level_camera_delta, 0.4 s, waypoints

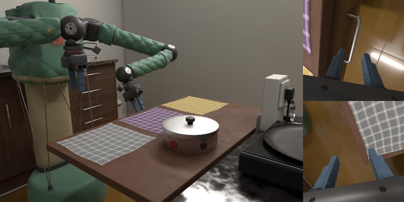R -277 192 920, 0 100 0, 65 0 -76, 55. L -64 386 1262, 41 84 -35, -63 54 55, 32. Base. Camera 1146, 0 26 97, 100 2 0

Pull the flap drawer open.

R500500500 L531563472496500497500 B500500500
